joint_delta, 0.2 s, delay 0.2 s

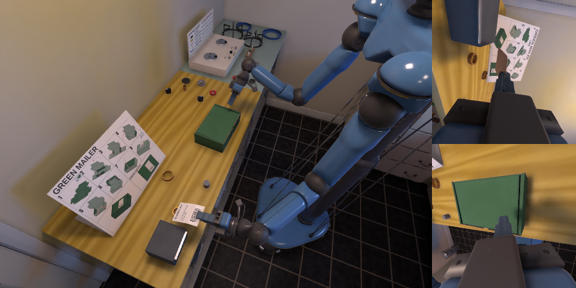R joints 6 13 105 21 -102 6, 559 -184 151, 29 33 -90, -3 -94 -35, 0. L joints 49 6 87 75 -58 10, 554 484 155, 97 -12 -19, 19 -2 98, 0. Torso joints 828. Base. Camera 449 783 1003, 11 -61 -79, -97 -22 3

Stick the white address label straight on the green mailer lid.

R580601293703538476500 L393384615503600516499 B500500500
